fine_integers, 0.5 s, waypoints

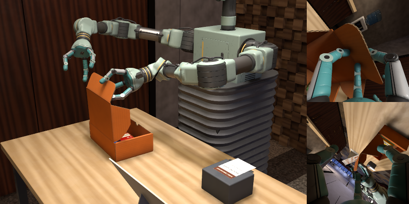R 627 -252 280, 43 62 -66, -90 32 -28, 106, tips 0 -61 146, 53 30 147, -53 30 147. L 635 -32 258, 97 -15 -19, 20 5 98, 44, tips 0 31 147, 25 -16 146, -24 -15 147. Base. Camera 1233 1084 657, -56 -76 -34, -80 59 -1
62672,-25217,28024,-14423,17962,3026,10590,0,-6092,14634,5277,3023,14690,-5310,3028,14679,63460,-3189,25769,13653,12675,9525,4383,0,3140,14732,2499,-1599,14612,-2424,-1531,14674,0,0,0

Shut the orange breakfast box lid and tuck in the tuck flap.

62690,-25220,28016,-14422,17962,3029,10669,0,-6163,14709,5311,3034,14687,-5344,3039,14676,61525,-3152,24011,10823,10033,10927,2800,0,2435,14538,2546,-1228,14672,-2514,-1354,14671,19,-2,0
